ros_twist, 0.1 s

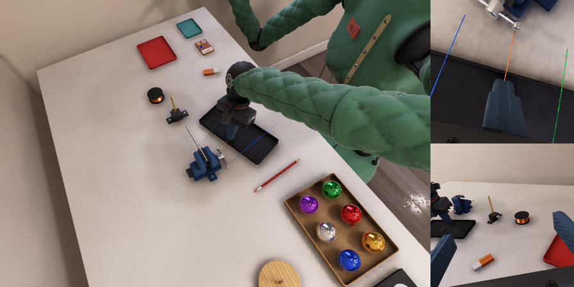R 594 -342 213, 64 76 -13, 77 -64 3, 110. L 655 148 23, 23 16 -96, 57 -82 0, 0. Camera 788 588 742, -9 -51 -86, -95 29 -7

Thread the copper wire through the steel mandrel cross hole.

right_twist: {linear: {x: 0.000, y: 0.000, z: 0.000}, angular: {x: 0.00, y: 0.00, z: 0.00}}
right_gripper: {position: 0.110}
left_twist: {linear: {x: -0.018, y: -0.012, z: 0.033}, angular: {x: 0.02, y: -0.04, z: -0.13}}
left_gripper: {position: 0.000}
